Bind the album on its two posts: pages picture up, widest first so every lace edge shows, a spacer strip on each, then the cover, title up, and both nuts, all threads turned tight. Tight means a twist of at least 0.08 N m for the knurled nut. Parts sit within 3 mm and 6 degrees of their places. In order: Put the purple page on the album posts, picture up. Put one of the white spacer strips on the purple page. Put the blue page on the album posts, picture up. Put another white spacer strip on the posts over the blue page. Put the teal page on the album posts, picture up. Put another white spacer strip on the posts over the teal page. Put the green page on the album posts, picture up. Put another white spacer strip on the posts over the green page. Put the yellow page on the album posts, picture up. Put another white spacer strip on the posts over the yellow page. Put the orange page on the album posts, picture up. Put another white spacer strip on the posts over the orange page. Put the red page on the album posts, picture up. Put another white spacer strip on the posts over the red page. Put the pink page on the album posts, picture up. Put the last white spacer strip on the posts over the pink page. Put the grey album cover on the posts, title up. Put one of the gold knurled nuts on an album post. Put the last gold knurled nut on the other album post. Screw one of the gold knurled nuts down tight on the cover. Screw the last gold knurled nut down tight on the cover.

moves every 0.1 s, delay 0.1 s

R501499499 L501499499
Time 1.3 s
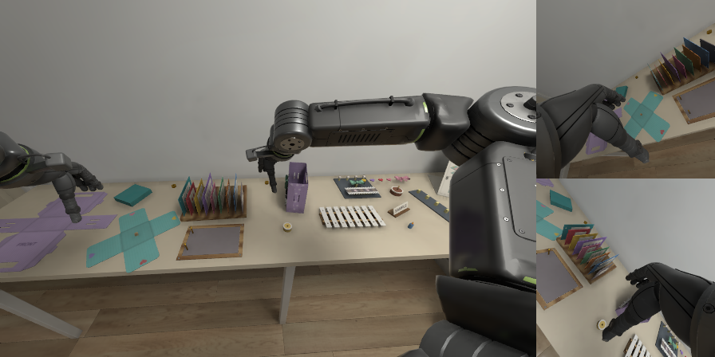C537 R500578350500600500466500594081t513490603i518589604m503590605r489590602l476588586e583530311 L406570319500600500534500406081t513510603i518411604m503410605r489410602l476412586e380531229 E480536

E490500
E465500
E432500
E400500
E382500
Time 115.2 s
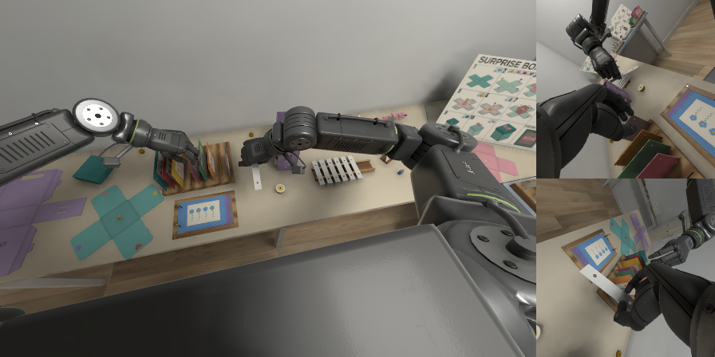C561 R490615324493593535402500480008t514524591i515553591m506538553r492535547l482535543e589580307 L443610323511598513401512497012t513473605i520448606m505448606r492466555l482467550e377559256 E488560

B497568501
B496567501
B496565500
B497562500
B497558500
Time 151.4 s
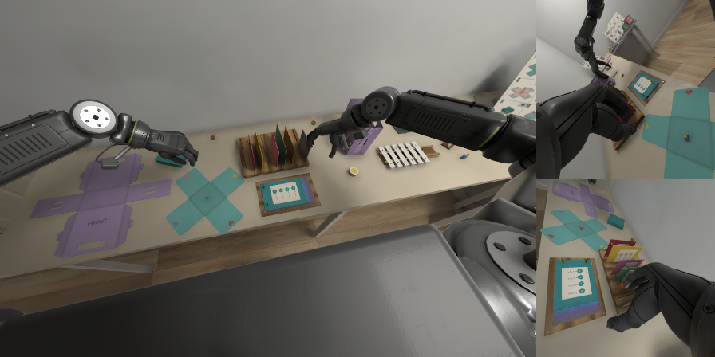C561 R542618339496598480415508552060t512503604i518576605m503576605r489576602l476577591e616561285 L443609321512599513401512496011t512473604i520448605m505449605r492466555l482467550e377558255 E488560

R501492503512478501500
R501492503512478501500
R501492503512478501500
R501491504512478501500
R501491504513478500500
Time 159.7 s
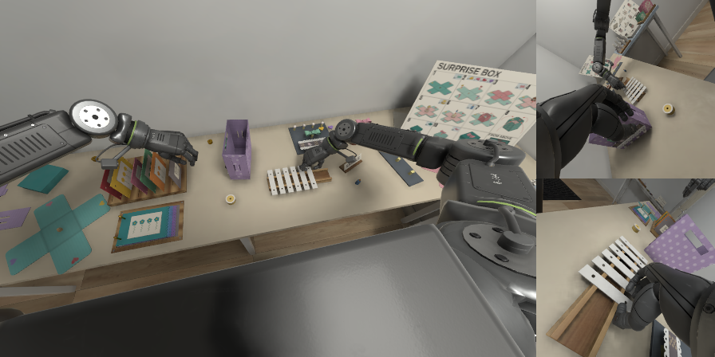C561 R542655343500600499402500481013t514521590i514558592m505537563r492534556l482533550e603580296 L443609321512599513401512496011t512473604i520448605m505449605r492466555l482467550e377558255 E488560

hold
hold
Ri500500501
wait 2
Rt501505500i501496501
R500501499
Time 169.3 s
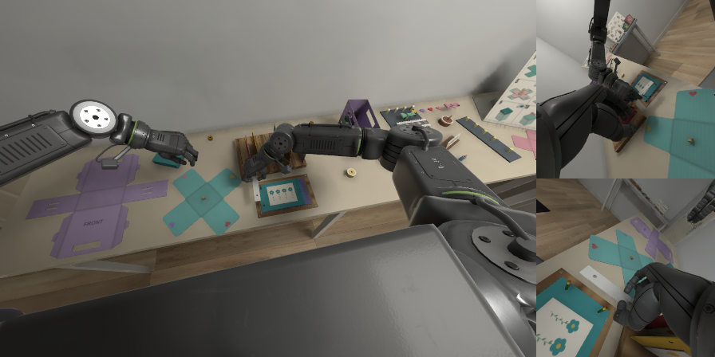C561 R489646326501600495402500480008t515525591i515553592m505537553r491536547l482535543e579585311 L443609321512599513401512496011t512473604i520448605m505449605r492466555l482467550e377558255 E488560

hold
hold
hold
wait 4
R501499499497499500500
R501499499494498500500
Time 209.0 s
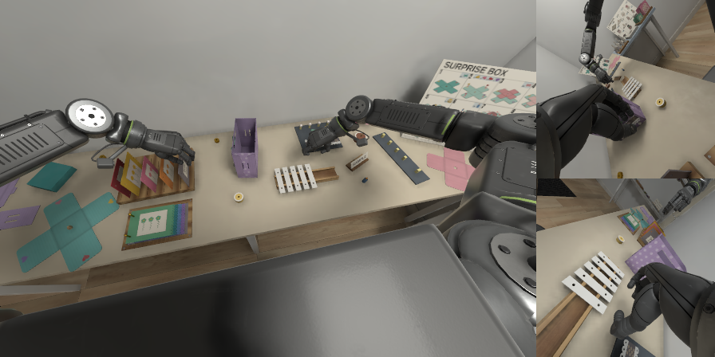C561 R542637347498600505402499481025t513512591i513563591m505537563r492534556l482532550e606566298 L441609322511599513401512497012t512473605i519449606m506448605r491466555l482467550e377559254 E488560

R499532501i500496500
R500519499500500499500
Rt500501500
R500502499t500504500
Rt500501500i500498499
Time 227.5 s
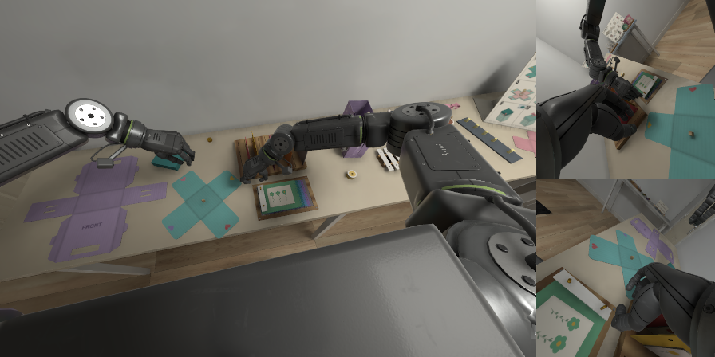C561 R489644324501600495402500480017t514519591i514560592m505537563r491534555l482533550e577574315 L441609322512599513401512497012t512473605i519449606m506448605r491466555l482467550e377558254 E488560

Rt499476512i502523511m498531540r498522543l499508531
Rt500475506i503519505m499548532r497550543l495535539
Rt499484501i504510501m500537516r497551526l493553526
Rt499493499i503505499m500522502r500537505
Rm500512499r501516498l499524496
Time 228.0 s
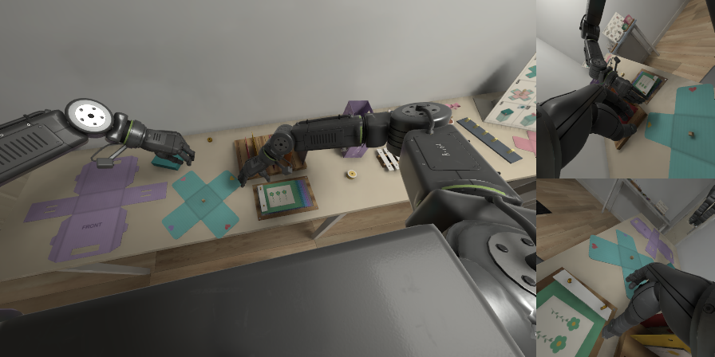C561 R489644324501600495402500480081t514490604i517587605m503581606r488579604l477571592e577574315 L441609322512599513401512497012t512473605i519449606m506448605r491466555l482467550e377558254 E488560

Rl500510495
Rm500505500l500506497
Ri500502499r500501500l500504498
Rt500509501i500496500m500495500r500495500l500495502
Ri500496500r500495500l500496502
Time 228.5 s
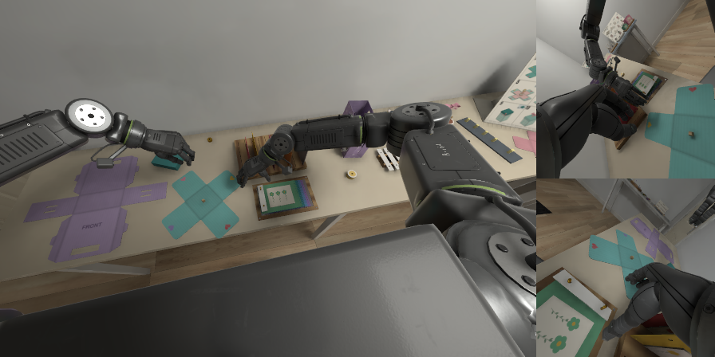C561 R489644324501600495402500480081t513490603i518587605m503590605r489590602l476587586e577574315 L441609322512599513401512497012t512473605i519449606m506448605r491466555l482467550e377558254 E488560

Rt500508501i500497500m500495500l500498501
Rt500506500i500501499m500495500r500496500l500499500
Rt500505500i500503498m500495500r500495500l500498501
Rt500505500i500503498m500495500l501500500
Rt500506500i500508498m500495500r500495500l500497502
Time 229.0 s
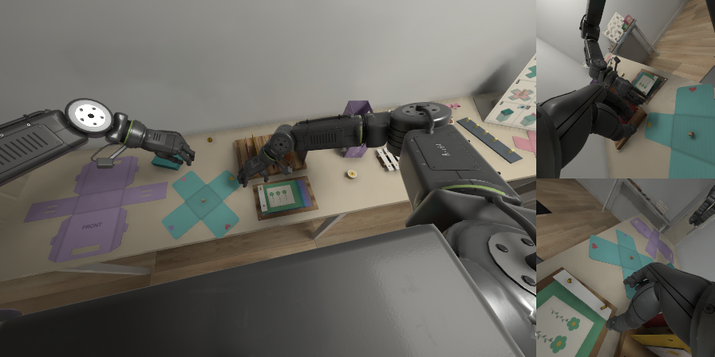C561 R489644324501600495402500480065t513502604i517579607m503581605r490581602l476582589e577574315 L441609322512599513401512497012t512473605i519449606m506448605r491466555l482467550e377558254 E488560

Rt500506500m500495500r500495500l500492503
Rt500505500m500495500r500495500l500497501
Rt500505500m500495500r500495500l500497501
Rt500504500m500495500r500495500l500495501
Rt500504500m500495500r500495500l500492501
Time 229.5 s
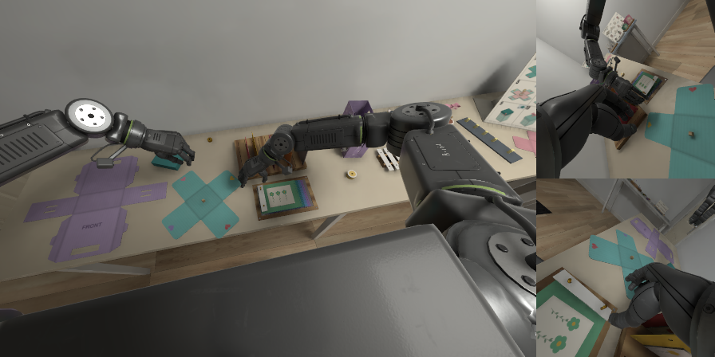C561 R489644324501600495402500480058t513509604i518587605m503574605r490574602l476577591e577574315 L441609322512599513401512497012t512473605i519449606m506448605r491466555l482467550e377558254 E488560

Rt500504500m500495500r500495500
Rm500495500r500495500l500495500
Rt500503500m500495500r500495500l500495500
Rt500503500m500495500r500495500l500495500
Rm500495500r500495500l500495500
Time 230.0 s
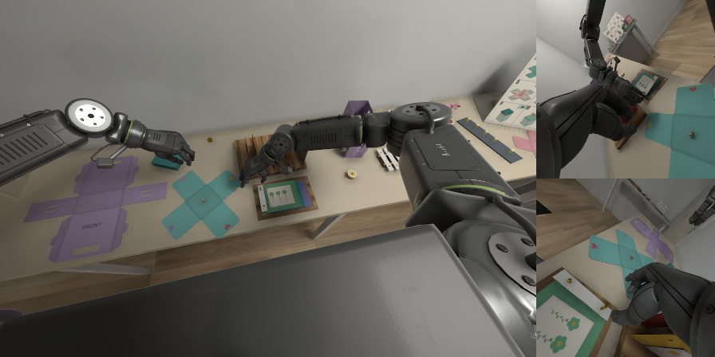C561 R489644324501600495402500480050t513514604i518587605m503566605r490566602l476566592e577574315 L441609322512599513401512497012t512473605i519449606m506448605r491466555l482467550e377558254 E488560

Rt500503500m500495500r500495500l500495500
Rt500503500m500495500r500495500l500495500
Rt500503500m500495500r500495500l500495500
Rt500503500m500495500r500495500l501495500
Rt500503500m500495500r500495500l501495500
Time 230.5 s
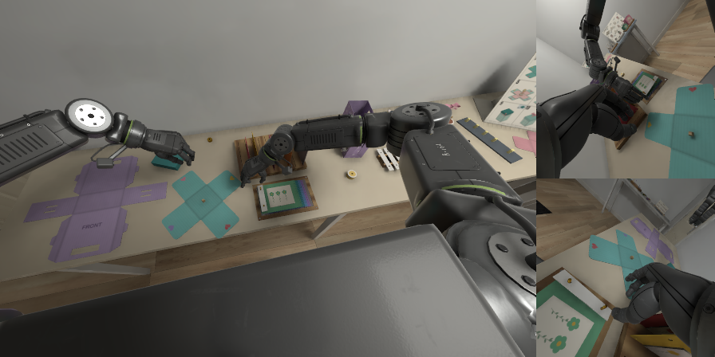C561 R489644324501600495402500480042t513518605i518587605m503559605r490559602l476559592e577574315 L441609322512599513401512497012t512473605i519449606m506448605r491466555l482467550e377558254 E488560

Rt500503500m500495500r500495500l500495500
Rt500503500m500495500r500495500l500495500
Rt500504500m500495500r500495500l500495500
Rt500504500m500495500r500495500l500495500
Rt500504500m500495500r500495500l500495500
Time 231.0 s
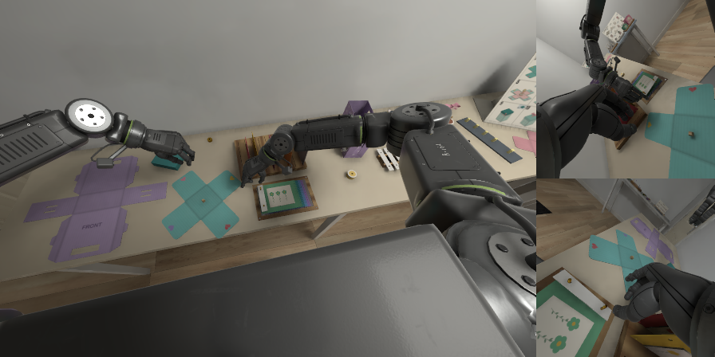C561 R489644324501600495402500480034t513523605i518587605m503551605r490551602l477551592e577574315 L441609322512599513401512497012t512473605i519449606m506448605r491466555l482467550e377558254 E488560

Rt500504500m500495500r500495500l500495500
Rt500504500m500495500r500495500l500495500
Rt500504500m500495500r500495500
Rt499504500m500496500r500496500
Rt499504500
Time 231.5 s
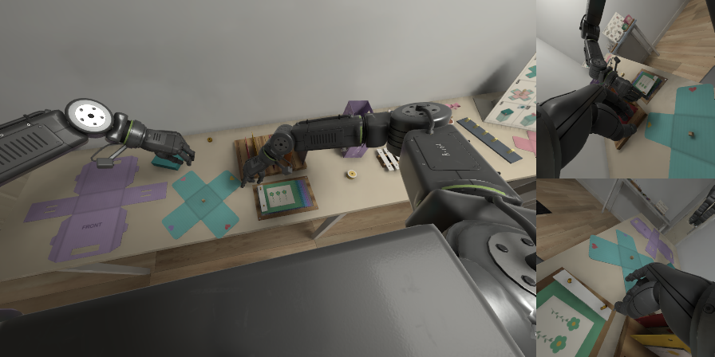C561 R489644324501600495402500480024t513528605i518587605m503544606r490544602l476544592e577574315 L441609322512599513401512497012t512473605i519449606m506448605r491466555l482467550e377558254 E488560

Rt500504500
Rt500505500
Rt500505500
Rt500503500m500499500r500504500l500503500
Rt500505498i500497501m500498499r500516500l500516500
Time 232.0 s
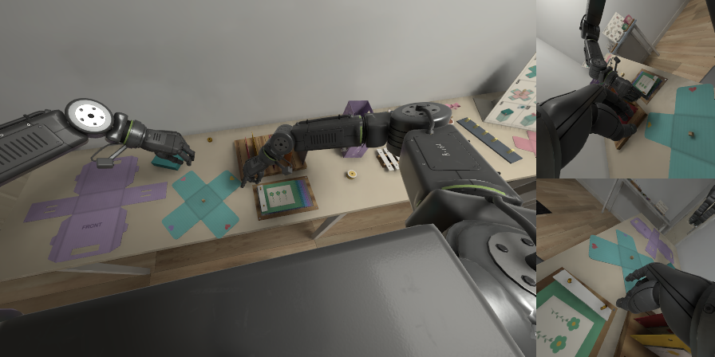C561 R489644324501600495402500480017t513535605i518587605m503542606r490542602l476544592e577574315 L441609322512599513401512497012t512473605i519449606m506448605r491466555l482467550e377558254 E488560

Rt500502500i500499501m500499500r499508500l500510500
Ri500496500r500495500l501496500
Ri500498500r500494500l501494500
Ri500499499r501493499l501493500
Rr500496499l501496499
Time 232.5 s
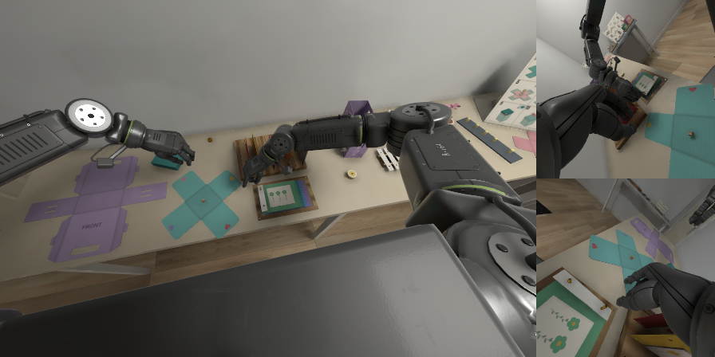C561 R489644324501600495402500480013t513536605i517580607m503542606r489546603l477548592e577574315 L441609322512599513401512497012t512473605i519449606m506448605r491466555l482467550e377558254 E488560

Ri500503498
Rt500503499i500506498m500499499r500504501l499502500
Rt501508497i500504499m500498498r500516500l500515500
Rt500501499i501504498m500500499r500499500l499502501
Ri501502499l501495500
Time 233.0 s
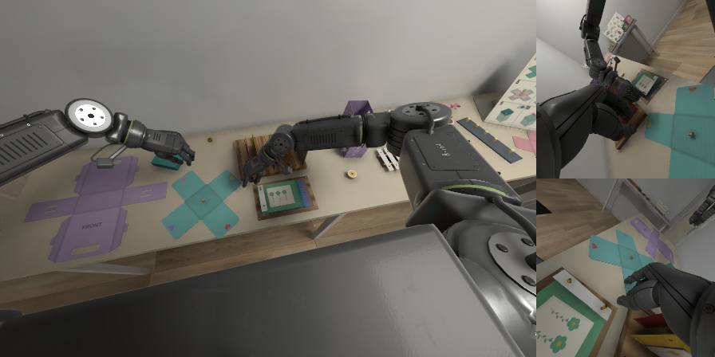C561 R489644324501600495402500480010t513539604i517581607m503542605r489551602l476552592e577574315 L441609322512599513401512497012t512473605i519449606m506448605r491466555l482467550e377558254 E488560

Ri500502499r500494500l501493499
Rr501496499l501494499
Ri500503498
R503499495i500503498
R507498487t500502499i500506499m500499500r500516500l500513501
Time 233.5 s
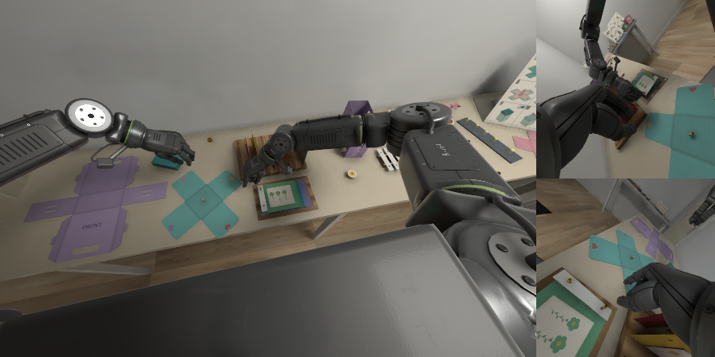C561 R489644324501600495402500480011t513537604i517579607m503542605r490543602l477544592e577574315 L441609322512599513401512497012t512473605i519449606m506448605r491466555l482467550e377558254 E488560

R512498477t500508497i500503500m500498499l500517500e514494496
R517497469t501513494i500498500m500496498e518493494
R518498466e519494493
R515501470t500507497e516498493
R511506478e509502495
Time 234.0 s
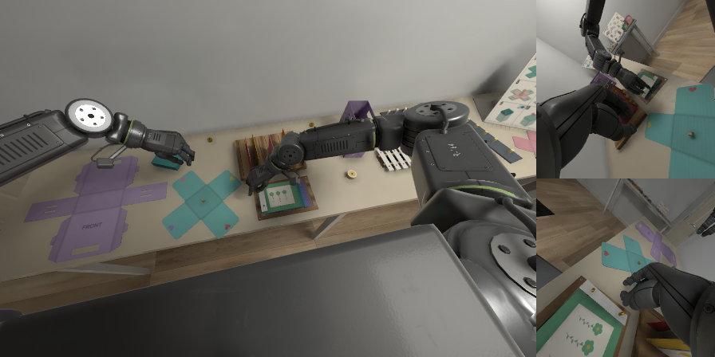C561 R494644314501600495402500480000t514549599i517576608m503539604r490559602l477560592e583572314 L441609322512599513401512497012t512473605i519449606m506448605r491466555l482467550e377558254 E488560

R506510488
R503511494
R501508498
hold
hold
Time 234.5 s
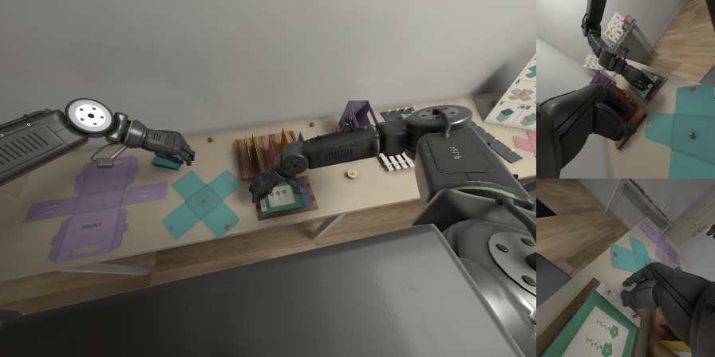C561 R496647310501600495402500480000t514549599i517575608m503539603r490559602l476561592e585573312 L441609322512599513401512497012t512473605i519449606m506448605r491466555l482467550e377558254 E488560

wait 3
R501501499
R501503499
R501505499
R500506499
R500507499
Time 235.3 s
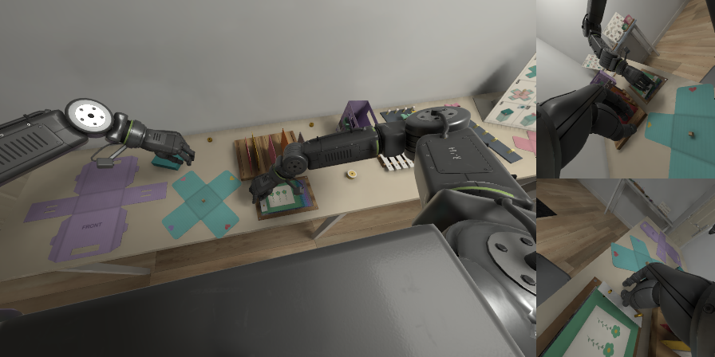C561 R496648310501600495402500479000t514549599i517575608m503539603r490559602l476561592e585574312 L441609322512599513401512497012t512473605i519449606m506448605r491466555l482467550e377558254 E488560

R500507499
R500507499
R501507499
R501507499
R501507499
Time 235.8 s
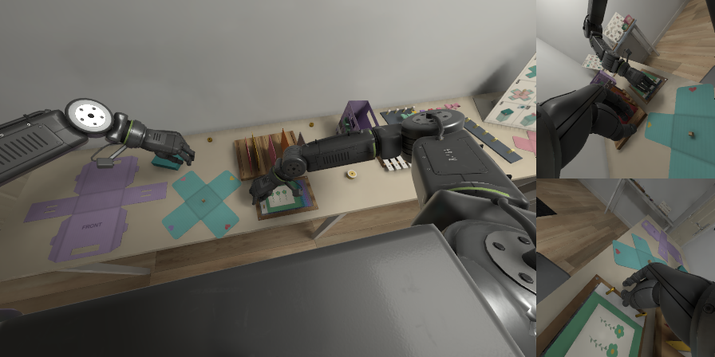C561 R496652310501600495402500480000t514549599i517575608m503539603r490559602l476561592e584576312 L441609322512599513401512497012t512473605i519449606m506448605r491466555l482467550e377558254 E488560

R500505499
R500503499
hold
hold
hold
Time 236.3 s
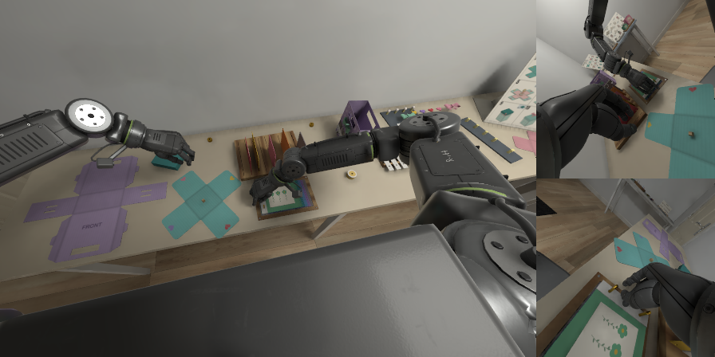C561 R496654310501600495402500480000t514549599i517575608m503539603r490559602l476561592e584577312 L441609322512599513401512497012t512473605i519449606m506448605r491466555l482467550e377558254 E488560

hold
R501490499t500499500m500501500r500501500l500501500
R500480500t499486504i500502499m499511502r500505501l501504501
R497472506t498468507i501501499m499527504r500512501l500513500
R492471515t498458505i501501498m499530503r500515500l500514499
R487480525t499465502m501526500l500510499
R483490532m501515498l501504499e480497510
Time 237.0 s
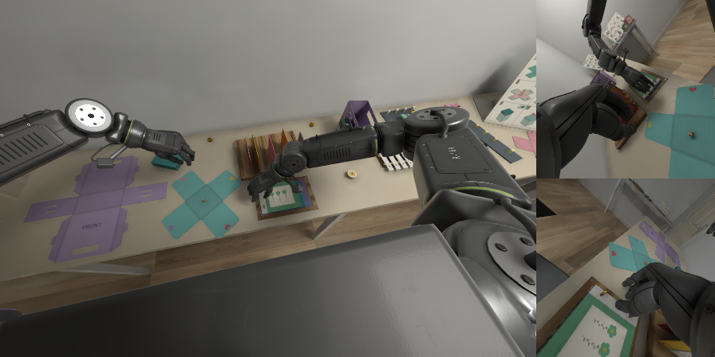C561 R495646312501600495402500480031t513524606i518574608m502561607r490570603l477572592e584573313 L441609322512599513401512497012t512473605i519449606m506448605r491466555l482467550e377558254 E488560

R484498531t500491499e479501509
R487500525i500500499r500501500l500501500e482502507
R492500515e489502504
hold
hold
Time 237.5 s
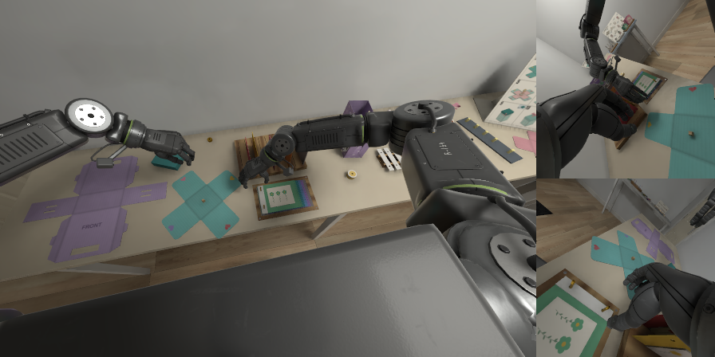C561 R489644323501600494402500479060t512503605i518575605m503576605r490576602l477577591e578573315 L441609322512599513401512497012t512473605i519449606m506448605r491466555l482467550e377558254 E488560

hold
hold
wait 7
R501491500499501501500t500504500i500494500m500495500r500496500l500495501 L510501506499499500500
R502482500497502502500t500510500i500489500m500489500r500490500l500490501 L520503513499498500500
R504474501492505505500t500511500i500487500m500488500r500488500l500488500 L534505523498497499500
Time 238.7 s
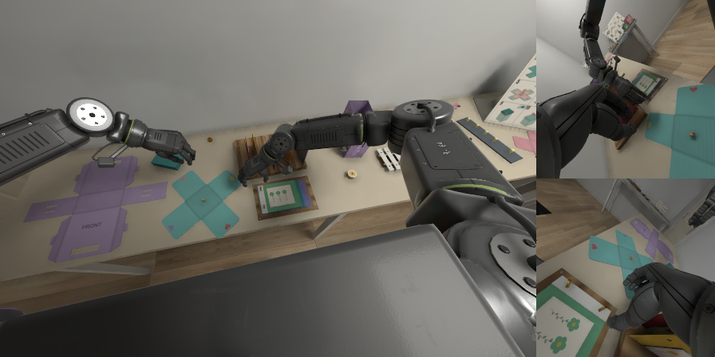C561 R489643324501600494402500480056t513505605i518573605m503573605r490574602l477574592e578573316 L442609323512599512401512496012t512473605i519449606m506448605r491466555l482467550e377558255 E488560

R506470501488508507500t500511500i500488500m500488500r500488500l500490500 L544506531497495499500
R509468502484510509500t500510500i500488500m500488500r500488500l500490500 L552507536497495499500e532504550
R513466502482511510500t500510500i500495500m500490500r500494500l500495500 L556507539497494499500e538503552
R517466502481512510500t500509500i500495500m500495500r500494500l500496500 L557508540497494499500e542502550
R520467502480512510500t500504500m500497500r500496500l500497500 L558508541497493499500e547505548
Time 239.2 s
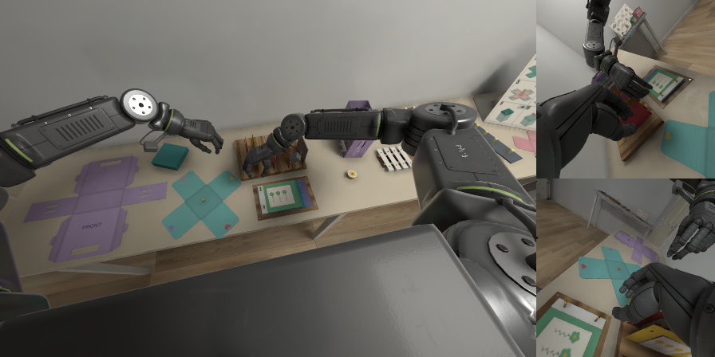C561 R492631324489596476401487493023t513521605i518556605m503555605r490558602l477559592e585572313 L461613336512599508401513489012t512473605i519449606m506448605r491466555l482467550e387560271 E488560

R523469502480512510500t500501499i500498500m500499500 L557511541497493499500e552508546
R525470503479511509500t501506498i500496499m500497499 L556515540497494499500e556511542
R528472503479511508500t500501500i500499500m500499500 L552519537497494499500
R530473503479511507500 L545521531498495499500
R532474502478512506500 L530523520499496499500
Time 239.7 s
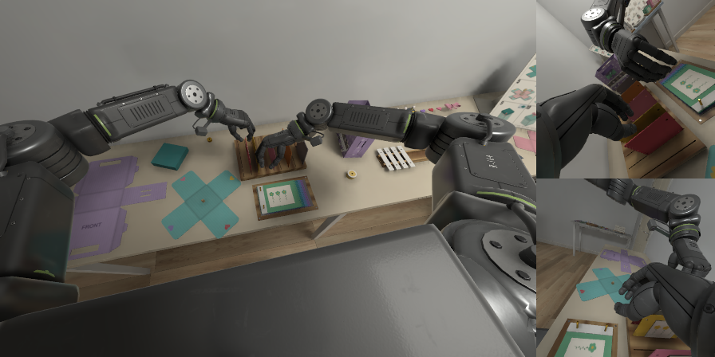C561 R501617325471584454404475515014t513526604i518553605m503553605r490554602l477556592e596572305 L483619352513599503403513481012t512473605i519449606m506448605r491466555l482467550e408563290 E488560

R533475502478512505500m500501500 L516522510
R534476502478512504500e523492480 L505517503
R535477502479512503500e522489480
R537478502479512502500
R539480502479513501500
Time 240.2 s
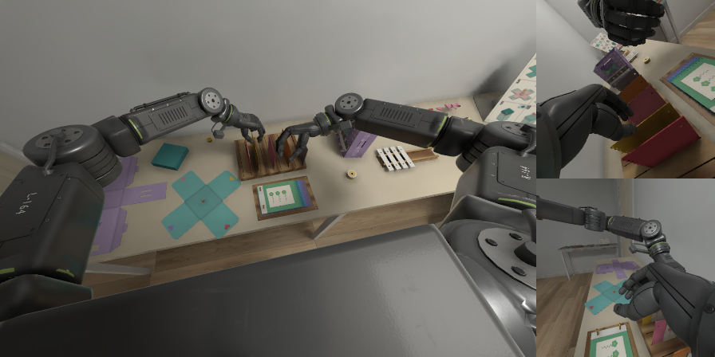C561 R514607326456564437411478539017t513524605i518553605m503554605r490554602l477556592e606570297 L489626357514599503403514478012t512473605i519449606m506448605r491466555l482467550e417569294 E488560

R540481502479513500500
R540482502479513499500
R538483501481513499500
R534486501483512498500
R528489500486510498500
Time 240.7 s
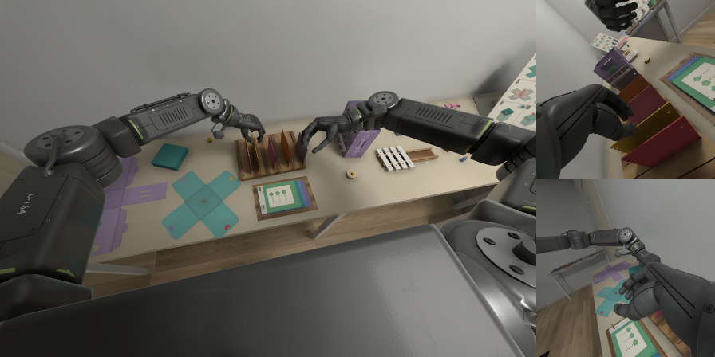C561 R530599327443545431420492560017t513524605i518553605m503554605r490554602l477556592e615565286 L489626357514599503403514478012t512473605i519449606m506448605r491466555l482467550e417569294 E488560

R521492500490507499500
R512495499494504499500
hold
R501499499
hold
